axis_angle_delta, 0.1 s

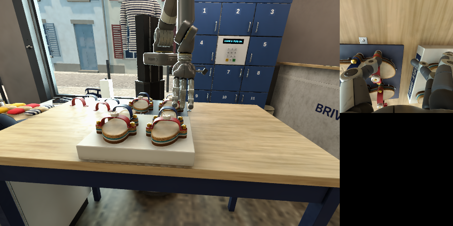R 499 -295 79, 7 -8 -99, 65 -75 11, 78, tips 0 -51 175, 30 119 162, 0 50 178, -30 124 157. Base. Camera 932 -823 284, -65 67 -36, 71 70 3

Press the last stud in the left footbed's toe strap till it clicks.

position: 0.0 0.0 -0.3; rotation: -0.78 -0.63 0.00 2.4; gripper: 8.1; thumb: 0.0 -0.3 0.2; index: 0.0 0.3 -0.3; middle: 0.0 0.1 0.0; ring: 0.0 0.0 -0.1
base: 0.0 0.0 0.0
